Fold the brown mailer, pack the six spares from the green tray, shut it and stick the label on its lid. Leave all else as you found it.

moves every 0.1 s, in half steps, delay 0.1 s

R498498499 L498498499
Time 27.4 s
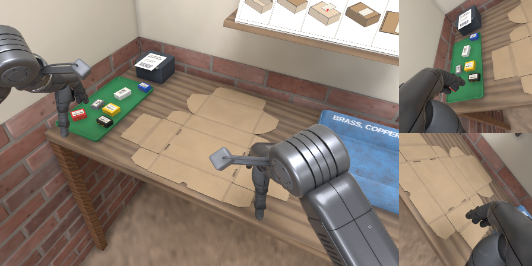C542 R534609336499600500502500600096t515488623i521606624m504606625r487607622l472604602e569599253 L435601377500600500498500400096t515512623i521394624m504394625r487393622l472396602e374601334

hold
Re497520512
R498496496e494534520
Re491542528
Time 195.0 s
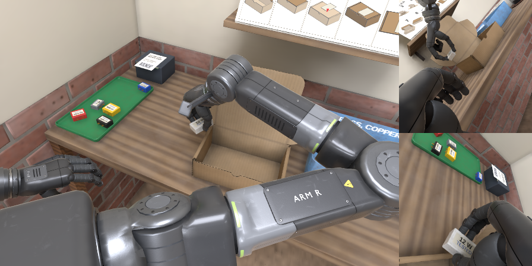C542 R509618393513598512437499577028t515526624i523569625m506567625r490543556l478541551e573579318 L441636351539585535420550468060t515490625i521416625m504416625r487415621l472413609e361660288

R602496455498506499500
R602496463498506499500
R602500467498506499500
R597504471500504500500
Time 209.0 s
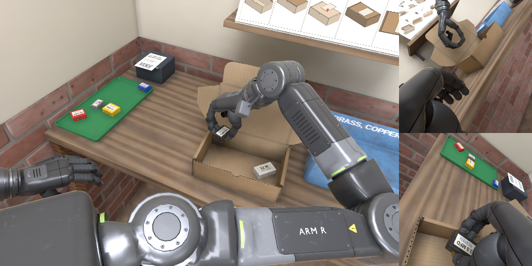C542 R523618384500600500419500559025t515527624i524567625m506566625r490543556l478542551e575595307 L441636350539585535420550468060t515490625i521416625m504416625r487415621l472413609e361660288

R551534479498474499500
R536550483499482497500
R524564490501490498500e500512476
R511572495500494500500e500510478
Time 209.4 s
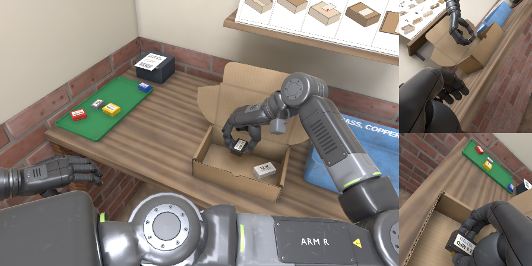C542 R533627380500600500411500545025t515527624i524567625m506566625r490543556l478542551e576596301 L441636350539585535420550468060t515490625i521416625m504416625r487415621l472413609e361660288

R503576499e500506486
R498568499e499506490
R498554499
R497540501
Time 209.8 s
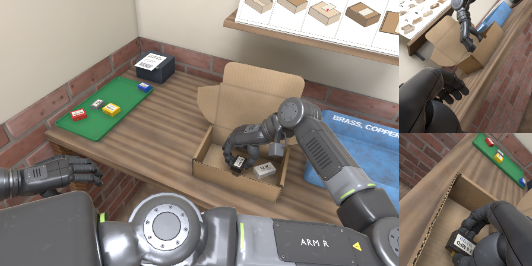C542 R534642379500600500410500543025t515527624i524567625m506566625r490543556l478542551e576598298 L441636350539585535420550468060t515490625i521416625m504416625r487415621l472413609e361660288

R497528501t501516496i499491498m500493498
R498514499t500505499i500497499m500498499
R498504499t500499500i500501500m500501500
Rt500499500m500501500
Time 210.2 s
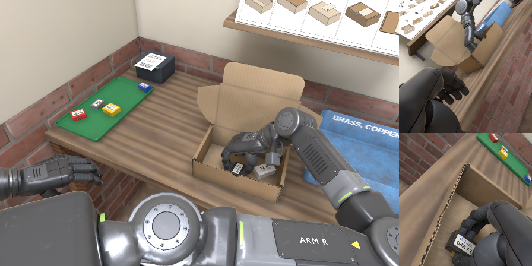C542 R534647379500600500410500543026t514526624i524567625m506567625r490543556l478542551e576598297 L441636350539585535420550468060t515490625i521416625m504416625r487415621l472413609e361660289

Rt500499500i500502500m500502500
Rt500498500i500503500m500502500
Rt500497500i500503500m500503500
Rt500497500
Rt500497500
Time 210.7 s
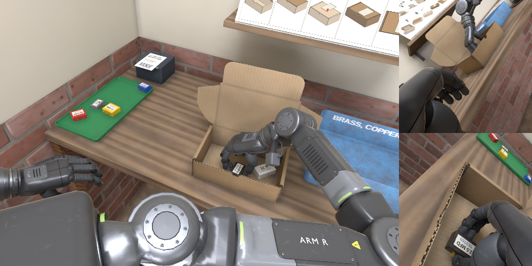C542 R534647379500600500410500543032t514523624i524571625m506570625r490543556l478542551e576598297 L441636350539585535420550468060t515490625i521416625m504416625r487415621l472413609e361660289

hold
hold
hold
R498494499
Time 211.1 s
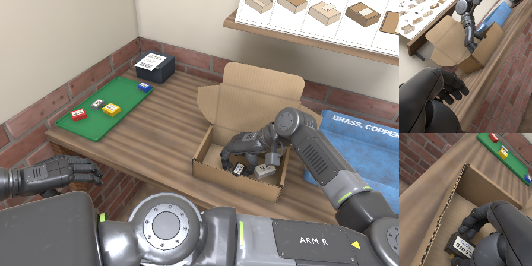C542 R534647379500600500410500543036t514521624i524571625m506571625r490543556l478542551e576598297 L441636350539585535420550468060t515490625i521416625m504416625r487415621l472413609e361660289

R498472499t501500499
R498444499
R498420499
R494408501500502500500t500497500i500503500m500504500r500499502l500499501e500500514
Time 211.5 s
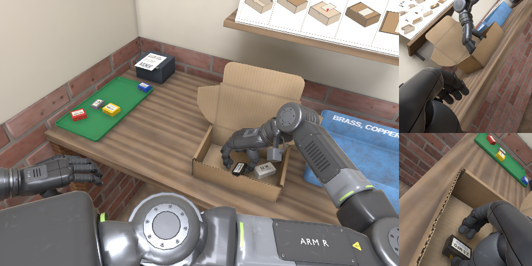C542 R534642379500600500410500543036t515521624i524571625m506571625r490543556l478542551e576598297 L441636350539585535420550468060t515490625i521416625m504416625r487415621l472413609e361660289

R488412504500506500500t500492501i500509500m500509500r500496503l500499504
R477424509500510500500t500490501i500511500m500511500r500499505l500499503
R463448516499520502500r500499503l501499505
R448470523499528502500r500501505l500500503
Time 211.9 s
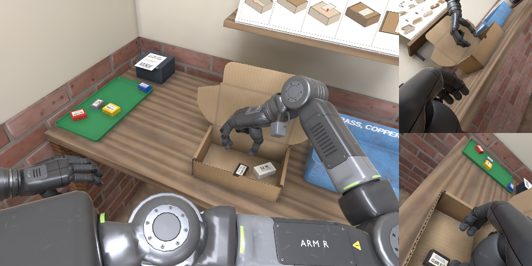C542 R532624380500600501412499547050t515514624i524579626m506579625r490540559l478540554e576597301 L441636350539585535420550468060t515490625i521416625m504416625r487415621l472413609e361660289

R437490525498534503500r500499505l500500503
R431498528498536503500r500499505l500500502
R427504530499538504500r500500502
R427504530501538503500r500500501
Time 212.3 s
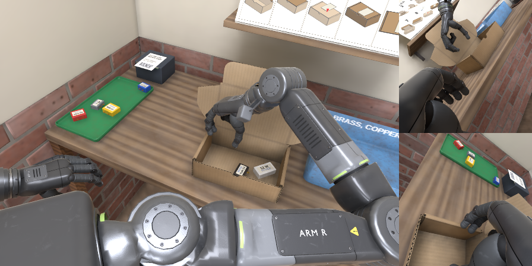C542 R520621385498600499424499566057t515510624i524583625m506583625r490540565l478540558e576594306 L441636350539585535420550468060t515490625i521416625m504416625r487415621l472413609e361660289

R428504529501538503500l501499501
R428502529499540504500
R429502530499540504500
R429504530499538504500
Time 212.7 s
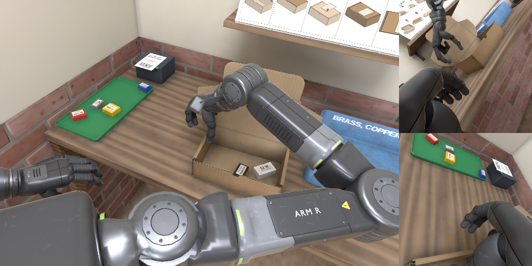C542 R505622392495600499445498584058t515510624i524583625m506583625r490540566l479539559e574591317 L441636350539585535420550468060t515490625i521416625m504416625r487415621l472413609e361660289

R427504530499538504500
R428504529499540504500
R428502529501540503500
R427504530501540503500e446484594
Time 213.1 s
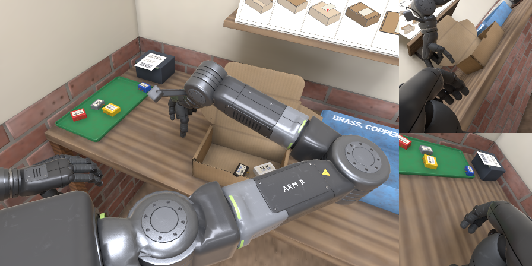C542 R491623398493600500470498595058t515510624i524583625m506583625r490540566l479539559e568588334 L441636351539585535420550468060t515490625i521416625m504416625r487415621l472413609e361660289

R427504533501538503500e439480591
R426502535499538504500
R427502537499536504500
R425502544501534503500
